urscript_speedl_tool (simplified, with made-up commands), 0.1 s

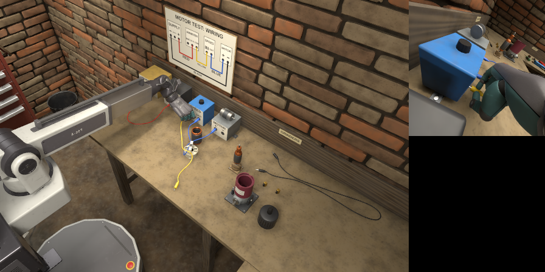R -65 1075 1110, 17 98 10, 74 -6 -67, 0, tips 18 37 104, 20 56 103, 7 33 72, -8 29 66, -17 31 58. Base. Camera 1957, 1 74 68, 100 -1 0

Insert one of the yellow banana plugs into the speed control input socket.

speedl(in_tool([0.027, 0.005, 0.003, 0.00, 0.00, 0.00]), a=5)
rq_move(255)
set_thumb([0.000, 0.000, 0.000])
set_index([0.000, 0.000, 0.000])
set_middle([0.000, 0.000, 0.000])
set_ring([0.006, -0.001, -0.013])
set_little([0.000, 0.000, 0.000])
set_base([0.000, 0.000, 0.00])
